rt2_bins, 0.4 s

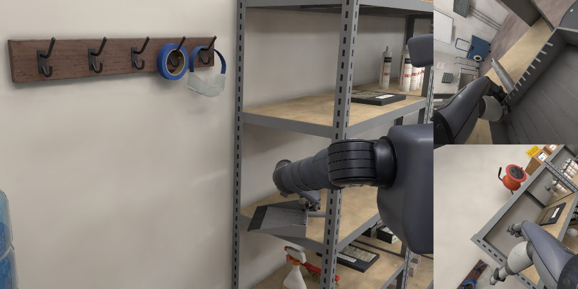R 336 -98 742, 30 95 9, 93 -31 17, 96, tips 15 -12 123, 21 106 124, 4 106 125, -13 107 122, -28 104 102. L 686 138 28, 40 -9 -91, 36 93 7, 0, tips 16 -40 124, 20 -53 125, 3 -52 125, -12 -51 122, -28 -51 109. Camera -882 602 730, 96 -6 -26, -6 -100 1

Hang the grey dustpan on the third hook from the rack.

0 128 128 128 128 128 128 0 128 128 128 128 128 128 128 128 128 128 128 128 128 128 128 139 125 129 128 128 171 255 128 128 128 128 128 128 128 128 128 128 128 128 128 128 128
